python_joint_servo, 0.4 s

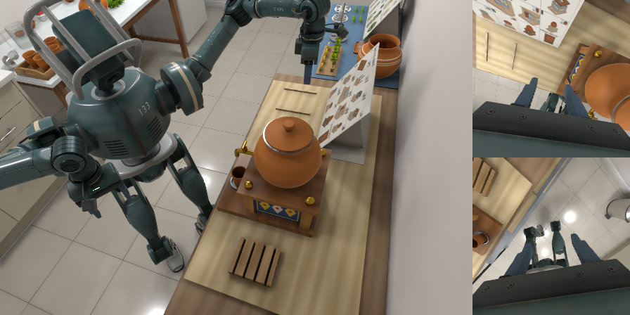R joints 134 43 -102 121 -54 90 -105, 320 -140 308, 0 1 -100, -1 -100 -1, 74. L joints 21 122 -10 88 -60 104 36, 294 550 372, 0 0 -100, 69 -73 0, 52. Torso joints 385. Base. Camera 859 -34 955, -56 29 -78, 55 83 -9
right.servo_j([2.331, 0.753, -1.776, 2.120, -0.937, 1.569, -1.824])
right.gripper.move(0.074)
left.servo_j([0.372, 2.136, -0.179, 1.530, -1.047, 1.808, 0.620])
left.gripper.move(0.052)
torso.move(0.385)
base.move(0.000, 0.000, 0.000)

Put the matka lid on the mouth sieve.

finish()
